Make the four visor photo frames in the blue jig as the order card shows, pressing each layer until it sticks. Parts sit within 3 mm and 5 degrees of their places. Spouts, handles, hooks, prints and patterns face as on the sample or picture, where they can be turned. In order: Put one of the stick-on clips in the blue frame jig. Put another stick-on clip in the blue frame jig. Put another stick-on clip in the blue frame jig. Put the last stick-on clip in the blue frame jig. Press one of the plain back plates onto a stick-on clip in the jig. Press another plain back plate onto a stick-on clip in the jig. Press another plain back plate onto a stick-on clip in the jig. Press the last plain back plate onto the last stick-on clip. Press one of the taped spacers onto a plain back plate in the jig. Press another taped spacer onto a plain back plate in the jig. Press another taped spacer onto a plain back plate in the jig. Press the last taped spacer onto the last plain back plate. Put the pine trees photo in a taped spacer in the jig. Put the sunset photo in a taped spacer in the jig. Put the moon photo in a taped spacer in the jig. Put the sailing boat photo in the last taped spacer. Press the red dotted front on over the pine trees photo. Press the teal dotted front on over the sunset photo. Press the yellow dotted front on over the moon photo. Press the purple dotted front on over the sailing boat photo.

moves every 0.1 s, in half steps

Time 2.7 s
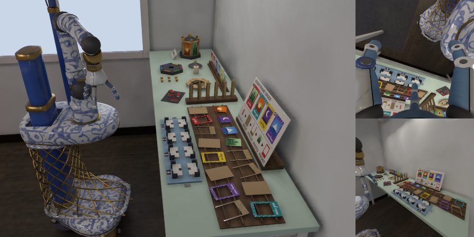C532 R412658549500600499502501600142t500418647i571541647m429541647e365590616

hold
B502498501
B508491503
B516482506
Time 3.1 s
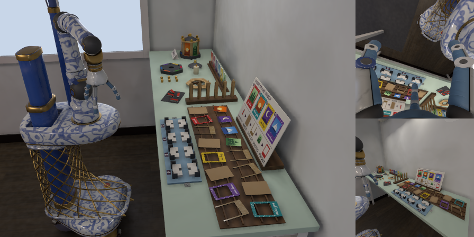C532 R414658548500600499501501600142t500418647i571541647m429541647e366590614

B524473508
B530466511
B536459513
B541455514
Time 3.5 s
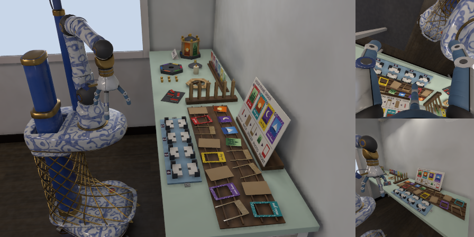C532 R430658534500600499498501600142t500418647i571541647m429541647e378590601

B545451515
B546449516
B546449517
B544451516
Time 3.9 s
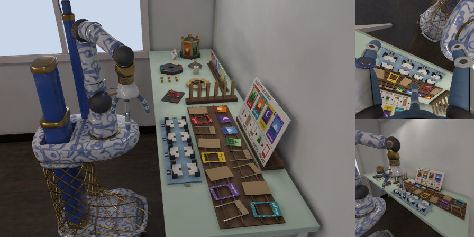C532 R452658517500600499493501600142t500418647i571541647m429541647e398590581

B541454514
B536457512
B531463511
B525472509
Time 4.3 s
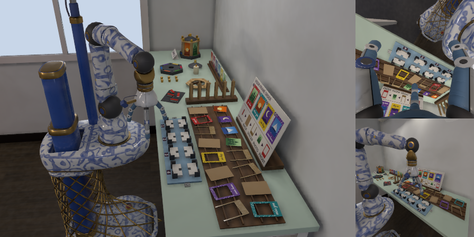C532 R470658503499600499489501599142t500418647i571541647m429541647e418590562

B517482507
B509491504
hold
hold
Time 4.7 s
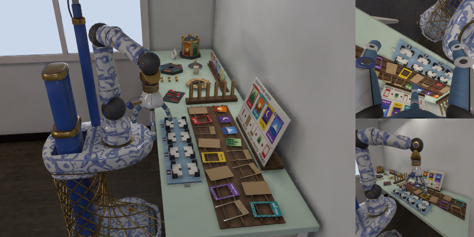C532 R474658501500600499489501599142t500418647i571541647m429541647e424590557

hold
hold
hold
R502504500
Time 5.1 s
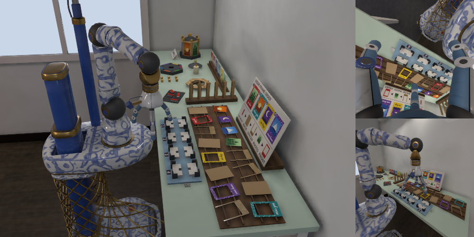C532 R474658501500600499489501599142t500418647i571541647m429541647e424590557

R504506507500502500500t500506500i495497500m505497500
R505508523500506500500t500512500i490494500m510494500
R509512551500510500500t500511500i490494500m510494500
R510518576502514502500t500509499i491495499m509495499
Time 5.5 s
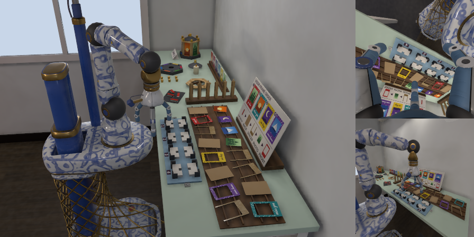C532 R475660509500600499494501600124t500430647i561535647m439535647e420590560

R511524602502518502500t500506500i491495500m509495500
R512528618502522502500t500505500i490495500m510495500
R513530628502524500500t500506500i490494500m510494500
R513530630504524499500t500507500i490494500m510494500e426524556
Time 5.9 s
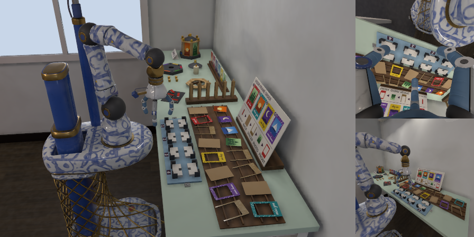C532 R477665534500600499510501600102t500437647i549529647m451529647e411592567

R513532630504524499500t500508500i490494500m510494500
R513532630504526501500t500508500i490494500m510494500e438522527
R513532632504526501500t500508500i490494500m510494500e445516499
R513530630506524501500t500508500i490494500m510494500e458512493
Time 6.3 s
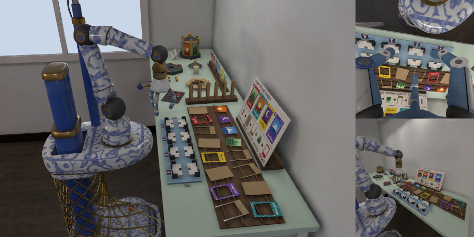C532 R479672562500600499527501596077t500447647i538522647m462522647e404594570

R513532632506524499500t500509500i489494500m511494500
R513532632504526499500t500510500i489494500m511494500
R513532632504526499500t500512500i489494500m511494500
R513532632504524499500t500512500i489494500m511494500
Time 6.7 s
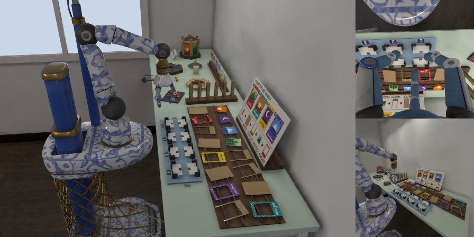C532 R481678589501600500544500590049t500460647i525515647m475515647e406593570

R513530632504524499500t500512500i495497500m505497500e537492509
R515532630504524499500t500513500i495497500m505497500e558490504
R513530622504522499500t500513500
R511528612504520499500t500502499i495497498m506497498
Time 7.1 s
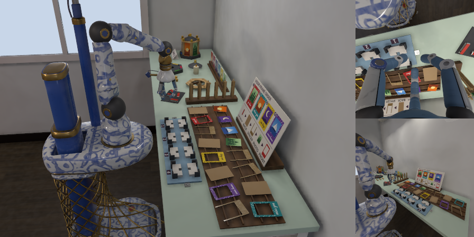C532 R483684615501600499558500581030t500476647i519511647m481511647e421591569

R511522612506522499500t500504498i491494496m509495496e677506447
R513524622508522498500t500502499i498499499m501499499e697530475
R515530630506524499500t500507499i496498499m504497499e667548538
R512536634504524499500t500509498i493496497m507496497
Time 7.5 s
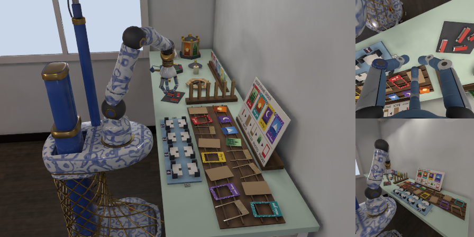C532 R485689641502600502571497570019t500479645i514508645m486508645e456595563

R512536634502524498500t500510497i490494495m510494495
R513534632502524498500t500497501i506503502m494504502
R513534632504524497500t500494503
R513534632504524497500
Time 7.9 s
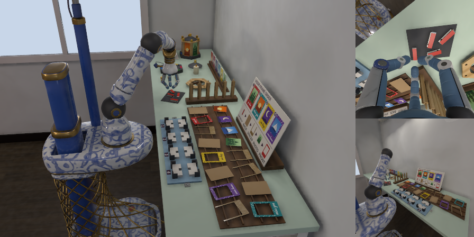C532 R487696669503600502582497557022t500480646i516509645m484509645e472608584

R511534622504524497500
R510534606503520495500
R508534578502514498500e494576597
R508538549502510498500e495564575
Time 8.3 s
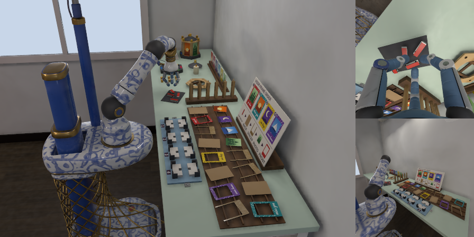C532 R488702689504600502589496546027t500478647i518510646m482511646e474622604

R507536525
R504524509
R504514501
hold
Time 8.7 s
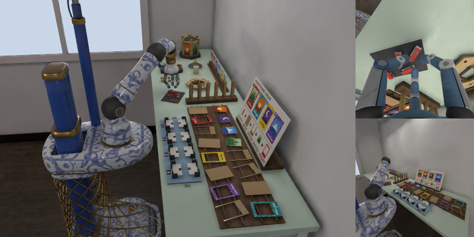C532 R489706692505600502589495545027t500478647i518510646m482511646e475626608

R503504495
hold
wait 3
R505502495
R505504493
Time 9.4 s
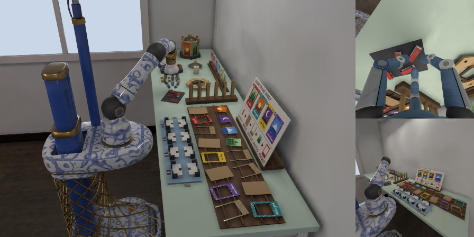C532 R489706692505600502589494545027t500478647i518510646m482511646e475626608

hold
hold
hold
R504508499
R504514501500502500500
